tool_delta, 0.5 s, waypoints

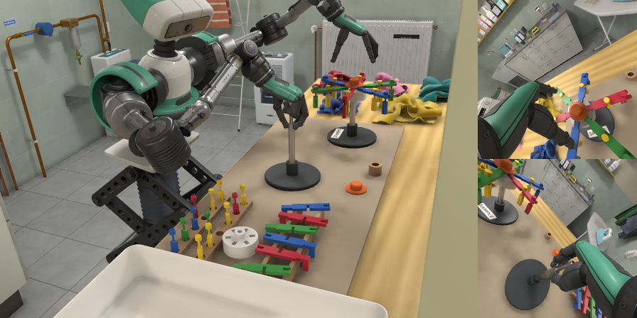R 107 467 1142, 4 100 -3, 99 -5 -16, 9, tips 16 35 124, 24 58 125, 6 59 126, -10 43 56, -22 42 51. L 324 374 1402, 0 100 -1, -97 0 25, 96, tips 15 12 123, 21 -106 124, 4 -106 125, -13 -107 122, -28 -104 102. Base. Camera 640, -3 44 90, 100 7 0

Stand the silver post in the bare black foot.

R500499525500500500491t501514495i498494498m500492497r500500500l501499501 L500500500500500500500 B500500500
